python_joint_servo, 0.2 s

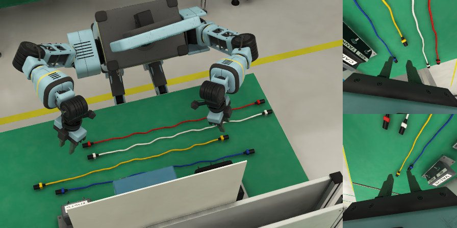R joints 9 140 40 86 114 -94 79, 563 -396 169, 8 -29 -95, 81 58 -11, 36. L joints 159 23 -99 73 -81 108 -83, 618 195 143, 10 28 -96, -77 64 10, 36. Torso joints 191. Base. Camera 1550 -324 1712, -54 18 -82, 29 96 1
right.servo_j([0.157, 2.439, 0.701, 1.496, 1.990, -1.640, 1.375])
right.gripper.move(0.036)
left.servo_j([2.771, 0.396, -1.727, 1.283, -1.409, 1.888, -1.457])
left.gripper.move(0.036)
torso.move(0.191)
base.move(0.000, 0.000, 0.000)

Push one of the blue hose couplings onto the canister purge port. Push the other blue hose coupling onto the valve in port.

right.servo_j([0.059, 2.453, 0.727, 1.418, 1.912, -1.642, 1.493])
left.servo_j([2.753, 0.385, -1.774, 1.209, -1.461, 1.878, -1.397])
torso.move(0.192)
